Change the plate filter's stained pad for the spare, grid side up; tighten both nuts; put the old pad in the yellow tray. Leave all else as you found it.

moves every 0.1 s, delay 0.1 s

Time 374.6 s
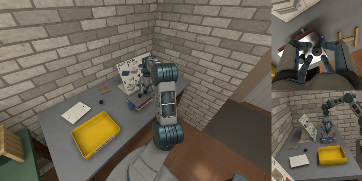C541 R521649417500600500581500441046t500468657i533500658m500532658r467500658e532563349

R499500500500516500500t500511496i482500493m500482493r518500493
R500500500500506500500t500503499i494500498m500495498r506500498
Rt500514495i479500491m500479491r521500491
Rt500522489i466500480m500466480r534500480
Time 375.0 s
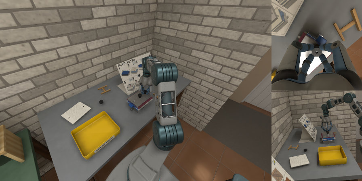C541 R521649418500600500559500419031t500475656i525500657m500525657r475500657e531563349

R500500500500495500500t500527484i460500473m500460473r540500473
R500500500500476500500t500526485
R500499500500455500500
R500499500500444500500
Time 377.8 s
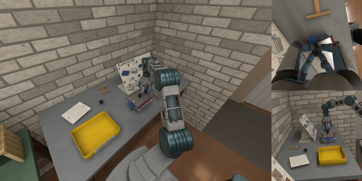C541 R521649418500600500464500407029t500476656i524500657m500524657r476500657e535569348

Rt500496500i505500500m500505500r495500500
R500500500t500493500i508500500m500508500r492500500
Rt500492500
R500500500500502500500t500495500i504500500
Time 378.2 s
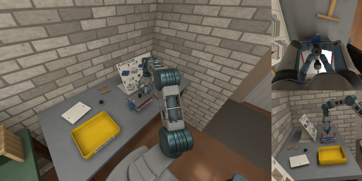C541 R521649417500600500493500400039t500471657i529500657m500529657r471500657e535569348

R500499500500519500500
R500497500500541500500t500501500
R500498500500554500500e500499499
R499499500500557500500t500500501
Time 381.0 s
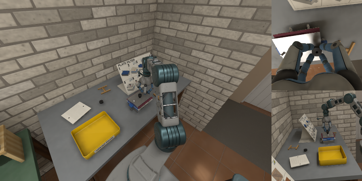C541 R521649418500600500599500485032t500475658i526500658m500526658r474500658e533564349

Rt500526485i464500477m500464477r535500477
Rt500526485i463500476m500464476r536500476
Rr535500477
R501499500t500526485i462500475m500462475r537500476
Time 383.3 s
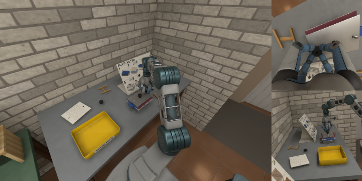C541 R521649417500600500403500525028t500477657i524500657m500524657r477500657e535567348

R500496499500440499500e500502499
R500495499500440500500
R500495499500440500500
R500498499500444500500
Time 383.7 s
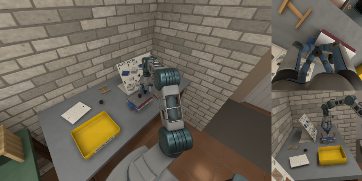C541 R521648418500600500420500440028t500477657i524500657m500524657r477500657e535569348

R500501499500465500500
R500501499500487500500
R500500499
hold
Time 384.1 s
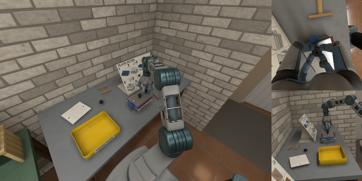C541 R521647418500600500462500407028t500477657i524500657m500524657r477500657e535568348

R500499499
R500493499
R500487500
R500484500
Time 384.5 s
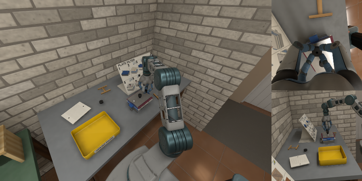C541 R521646417500600500462500407028t500477657i524500657m500524657r477500657e535568348

R499484498500502500500
R495482490500513500500
R489481479500525500500t500526485i462500474m501461473r537500475e500489480
R481484465500534500500e500486470
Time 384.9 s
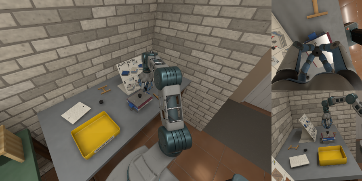C541 R519638414500600500450500413028t500477657i524500657m500524657r477500657e535566345

R476490455500539500500
R473495451499540500500
R473497450499538500500
R473499450499537501500
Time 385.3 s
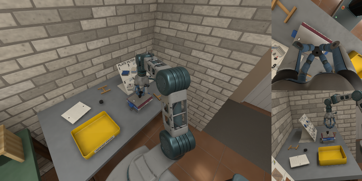C541 R509634396501600501411501454028t500477657i524500657m500524657r477500657e535558331

R473501450499537501500
R473505451499540501500
R474511453499543500500
R476522456499546501500
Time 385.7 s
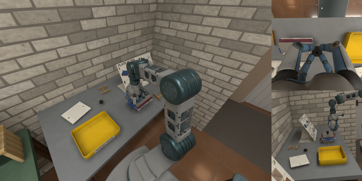C541 R498636375500600501401500510028t500477657i524500657m500524657r477500657e536553317

R479533462499548501500e496502489
R485543472499548501500i461500473m501461472
R490548480499545501500
R494546491499537501500
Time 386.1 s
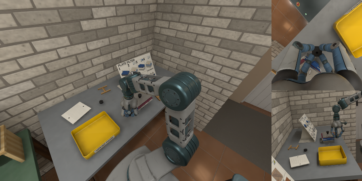C541 R491651360501600501431500572028t500477657i524500657m500524657r477500657e535554312

R497539497499527501500
R499527499500515501500
R500518499
R501513500
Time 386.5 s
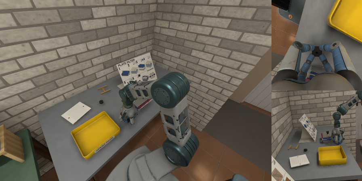C541 R490666358501600500459500591028t500477657i524500657m500524657r477500657e529557316

R500511500t500520490i469500482m501469481r530500483
R500507500t500507497i489500495m500489495r511500495
R500503500t500499500i501500500m500501500r499500500
Rt500497500i503500500m500503500r497500500
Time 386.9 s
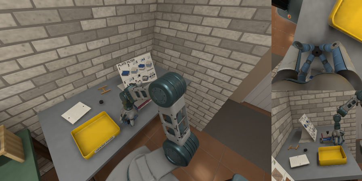C541 R490670358500600500458500591029t500476657i525500657m500525657r476500657e528558318

Rt500495500i505500500m500505500r495500500
Rt500491500i508500500m500508500r492500500
hold
Rt500495500i504500500m500504500
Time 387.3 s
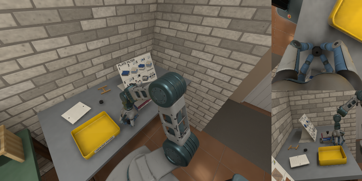C541 R490670358500600500458500591043t500469657i531500657m500531657r470500657e528558318

Rt500499500
hold
hold
R500490500
R500479500
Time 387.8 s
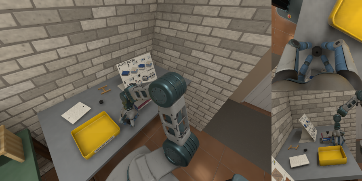C541 R490669358500600500458500591048t500466657i533500657m500533657r467500657e528558318

R500465502500503500500
R501455504500507500500
R504451509500509500500e514495486
R506452514499509500500
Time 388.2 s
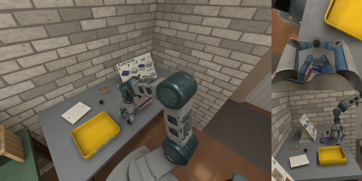C541 R490653359500600501464499593048t500467657i533500657m500533657r467500657e533554313

R510456522499510500500
R512463532500511499500
R516474539500510499500
R518483544500509500500
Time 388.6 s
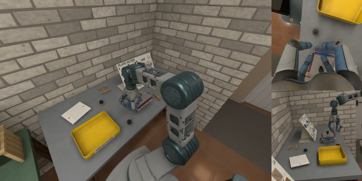C541 R495635370500600500479500598048t500467657i533500657m500533657r467500657e536554313

R520492548500509500500
R520498549500508499500
R520502548500508499500
R519503547501508500500e496515534
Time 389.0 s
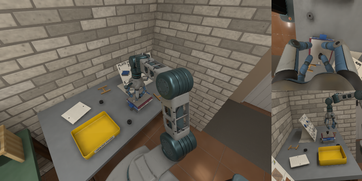C541 R503632390500600499491501600048t500467657i533500657m500533657r467500657e534556325

R517506539501507500500
R513508529501505500500
R506505516501503499500
hold
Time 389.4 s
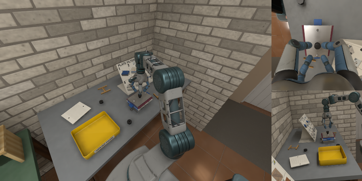C541 R509635405500600499500501600048t500467657i533500657m500533657r467500657e533562337

hold
hold
hold
hold
hold
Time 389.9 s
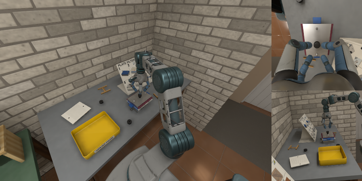C541 R509635406501600500501500600048t500467657i533500657m500533657r467500657e533562338

R500513500
R499524500500500501500
R499525501
R500521500
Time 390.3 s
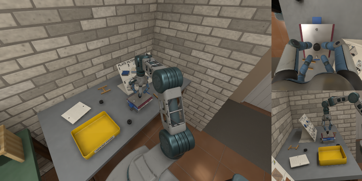C541 R509641406500600500501500600048t500467657i533500657m500533657r467500657e533563339

R500518500
R500515500
R500510500
hold
